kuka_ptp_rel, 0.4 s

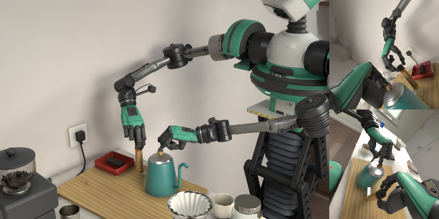R joints 43 70 -50 89 107 -64 -60, 456 -333 164, 0 -1 -100, 41 91 -1, 30, tips 15 25 124, 24 69 126, 7 69 125, -10 40 65, -22 39 59. L joints 75 9 -112 94 -24 -42 109, 440 -220 172, 44 -48 -76, -51 56 -65, 0, tips 21 -44 80, 17 -51 125, 6 -44 75, -10 -40 66, -22 -39 60. Torso joints 459. Base. Camera 1292 697 811, -64 -68 -37, -72 69 -1

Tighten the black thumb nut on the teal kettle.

R: PTP_REL {A1 13.89, A2 -17.52, A3 -5.92, A4 -22.61, A5 -4.47, A6 -34.46, A7 -43.99}
R: GRIP(29.4)
R: SET_ring({ring_x 0.0, ring_y 0.4, ring_z 1.0})
L: PTP_REL {A1 -0.01, A2 0.01, A3 -0.01, A4 0.07, A5 -0.02, A6 -0.07, A7 -0.03}
